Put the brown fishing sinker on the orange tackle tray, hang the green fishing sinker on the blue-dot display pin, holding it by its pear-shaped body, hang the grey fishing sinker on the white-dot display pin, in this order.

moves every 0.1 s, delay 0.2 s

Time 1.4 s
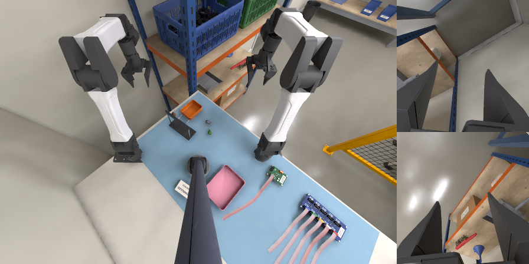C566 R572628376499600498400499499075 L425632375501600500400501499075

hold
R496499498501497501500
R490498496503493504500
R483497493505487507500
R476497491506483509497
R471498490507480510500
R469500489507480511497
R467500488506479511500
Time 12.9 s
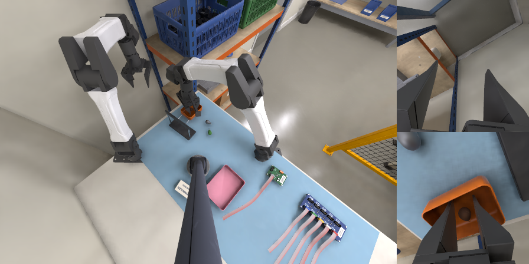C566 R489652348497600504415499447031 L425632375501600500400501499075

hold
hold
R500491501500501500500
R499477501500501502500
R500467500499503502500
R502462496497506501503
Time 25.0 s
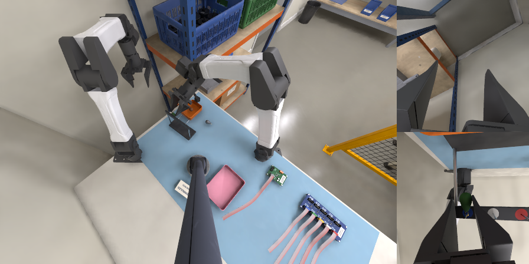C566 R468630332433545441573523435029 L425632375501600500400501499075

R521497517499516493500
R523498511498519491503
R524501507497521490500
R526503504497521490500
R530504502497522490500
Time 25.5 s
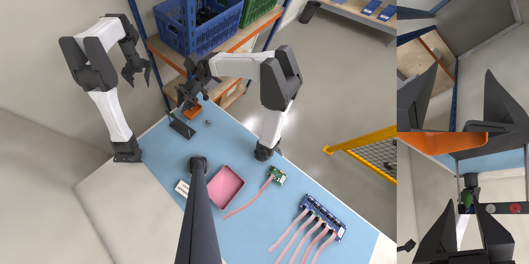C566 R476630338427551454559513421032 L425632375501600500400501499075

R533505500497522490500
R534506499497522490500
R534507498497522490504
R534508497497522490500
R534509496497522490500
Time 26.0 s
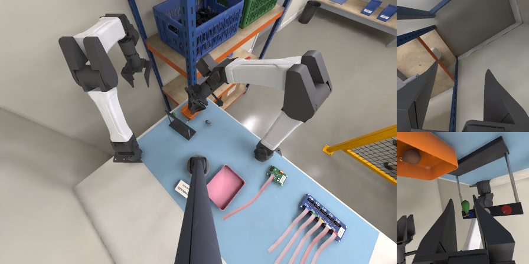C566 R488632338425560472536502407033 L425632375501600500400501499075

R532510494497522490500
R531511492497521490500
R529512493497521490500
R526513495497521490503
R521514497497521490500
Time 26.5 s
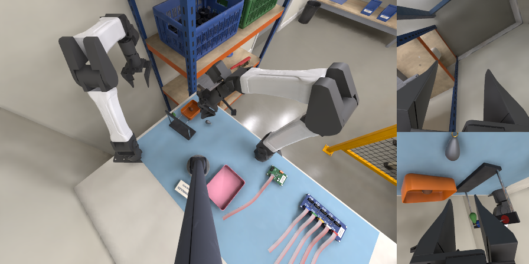C566 R503637334431572493503493400036 L425632375501600500400501499075

R516514497497520490500
R511515497497517491500
R508515497497513493500
R504511498498508495500
hold
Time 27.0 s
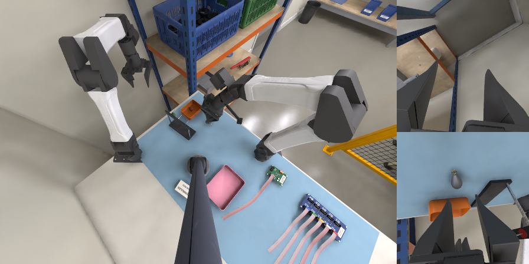C566 R509642333441581505477489403039 L425632375501600500400501499075

R501506499
hold
R500505499500500499497
R499509499
R499514499500501499497
R498517499
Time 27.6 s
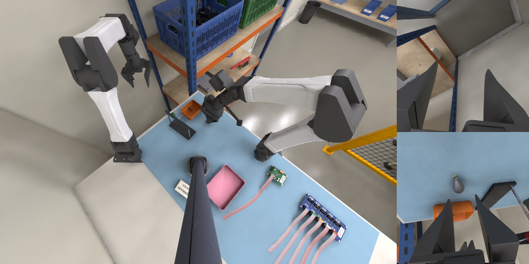C566 R510644333443582507472489405036 L425632375501600500400501499075

R497517500
R497516500
R498515499
R499513499
R499511499499500499497
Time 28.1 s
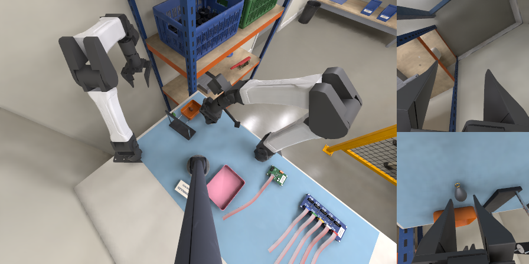C566 R509649334443582508472489405033 L425632375501600500400501499075

hold
hold
hold
R501505497500500500483
hold
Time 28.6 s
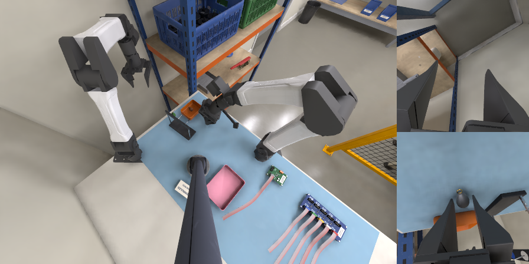C566 R508651334443582508472489405030 L425632375501600500400501499075

R501504497499500499500
hold
hold
R501504497499500499490
hold
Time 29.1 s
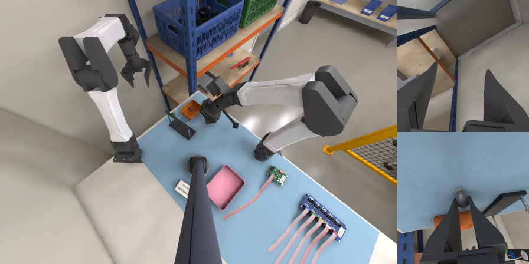C566 R508651334443582508471490405019 L425632375501600500400501499075

hold
R499499499495503500500
R498493501490506500500
R496488501485509500500
R494484503483512501500
R492482503481514501500
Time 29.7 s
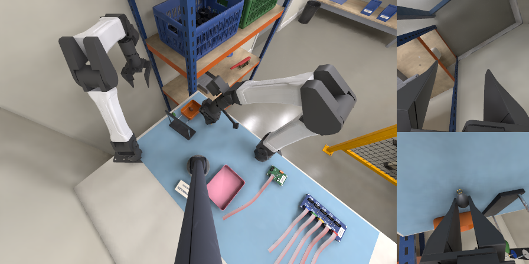C566 R508651333444583505468484407019 L425632375501600500400501499075

R492483502480514501500
R491485502479514500500
R491486503479514499500
R490486503479515498500
R490486504479515498500
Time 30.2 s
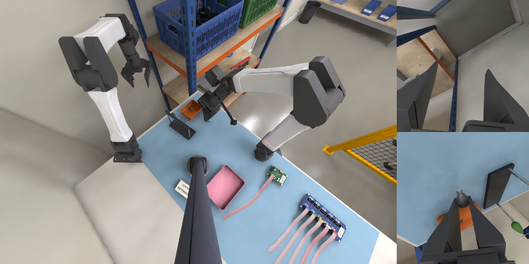C566 R506645334444583493451460422019 L425632375501600500400501499075

R490487504479515498500
R489488504479514498500
R489488503479514498500
R488487503479514497500
R488487502479515497500
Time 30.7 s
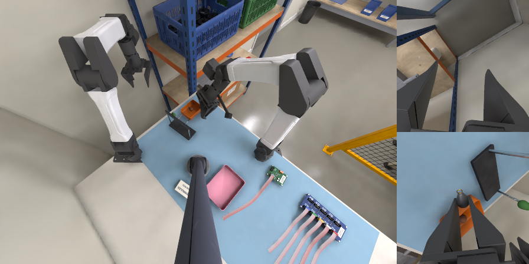C566 R502641335445581480435443449019 L425632375501600500400501499075

R487488502479515497500
R487489502479515496500
R486490503478514496500
R486490503478514496500
R487490503479514496500
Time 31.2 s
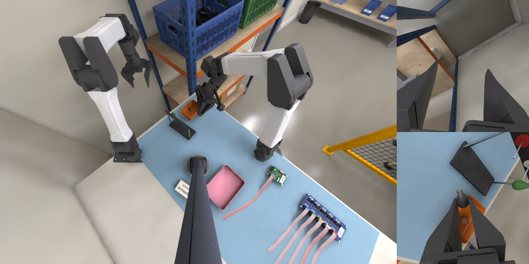C566 R498637335445577468424438481019 L425632375501600500400501499075

R487490503479515495500
R487491503479514495500
R487491502478514495500
R487491501478514495500
R487492501478514494500
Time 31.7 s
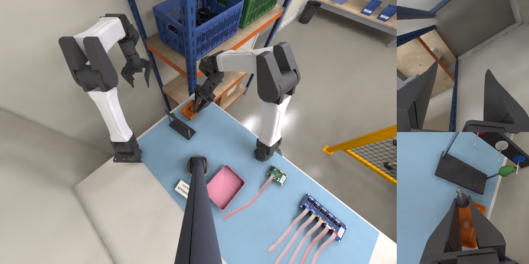C566 R493634336443571458419444514019 L425632375501600500400501499075

R488493501479514494500
R490495498479513494500
R492496495478512493500
R492497494477512493500
R491497495477513493500
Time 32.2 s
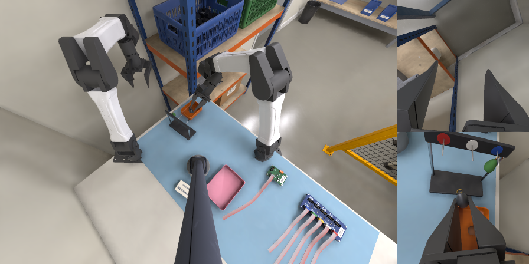C566 R488632335441562449420462546019 L425632375501600500400501499075

R492495494478513493500
R493492493480511495500
R493492490484508496500
R492492488489505498500
R491492487493503500500
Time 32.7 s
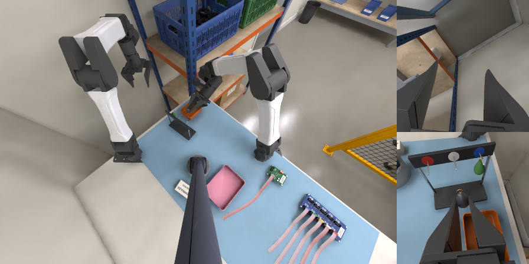C566 R485630334438554444426484566019 L425632375501600500400501499075

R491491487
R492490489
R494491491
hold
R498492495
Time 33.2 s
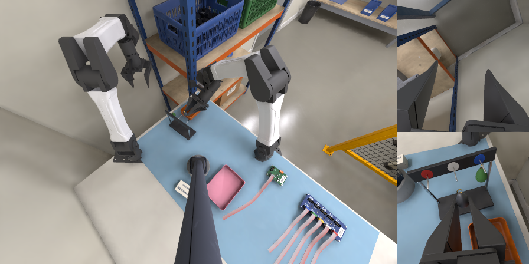C566 R482630330437552442429490569019 L425632375501600500400501499075

R498492496
hold
hold
R497494496500500501500
R495497495501499500500
R494498494
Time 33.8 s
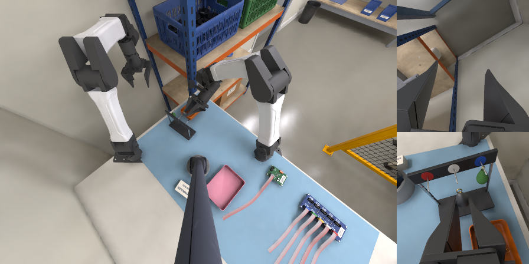C566 R482630329437552442429491569019 L425632375501600500400501499075

R494497493501499500500
hold
hold
hold
R498496496501499500500
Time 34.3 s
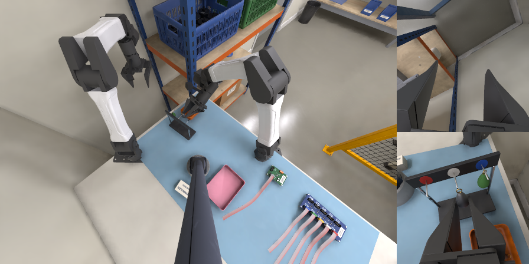C566 R480631327438553442428491569019 L425632375501600500400501499075

R498497494500499500500
R497496493500499500500
R497496493500499499500
hold
hold
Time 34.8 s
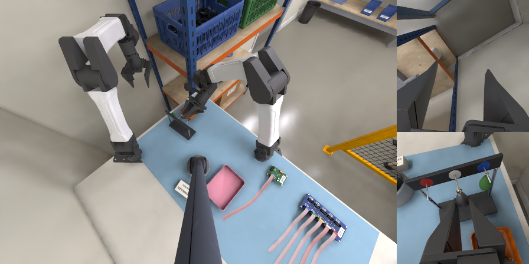C566 R479631326440554441427492568019 L425632375501600500400501499075

hold
R498494495499500500500
R496494492498500500500
R495493490497500499500
R495492490496500499500
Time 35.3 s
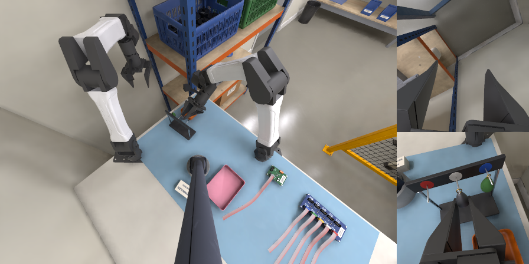C566 R479631325440554441427494568019 L425632375501600500400501499075

hold
R498492495498500501516
hold
hold
hold
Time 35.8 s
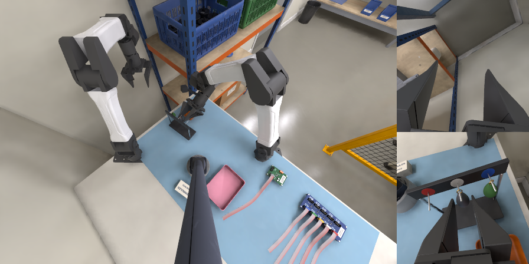C566 R477631323442554439427498568034 L425632375501600500400501499075

hold
hold
R504497505500500501500
R510500513501500500505
R520497521
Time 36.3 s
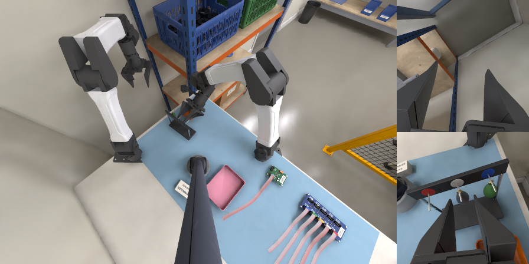C566 R478631323442554439427498568035 L425632375501600500400501499075

R528493528501500499518
R534484528502500499500
R535476522
R530475515502500500500
R523479509
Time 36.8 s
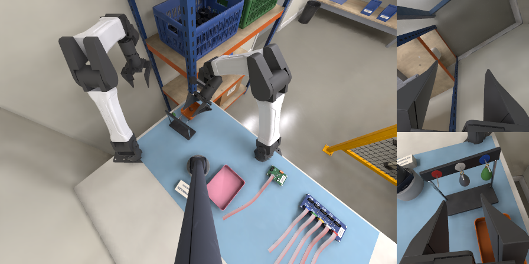C566 R487627331442555440427497568055 L425632375501600500400501499075

R513484506
R506489504
hold
R502494502
hold
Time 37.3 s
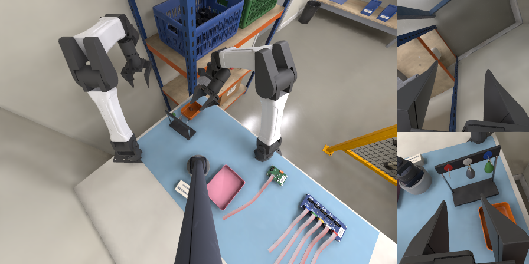C566 R494622334442555439427498568055 L425632375501600500400501499075

hold
hold
hold
hold
hold
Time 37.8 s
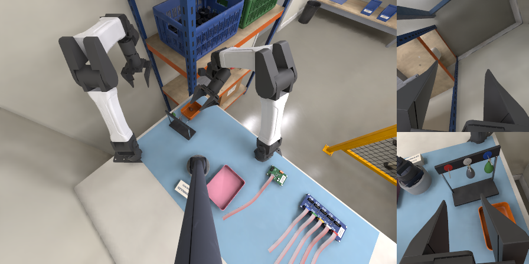C566 R494622334442555439427498568055 L425632375501600500400501499075

hold
hold
hold
hold
hold
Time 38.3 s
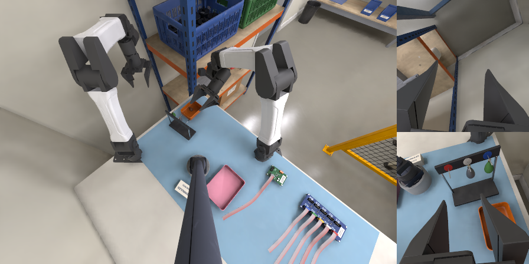C566 R494622334442555439427498568055 L425632375501600500400501499075

done
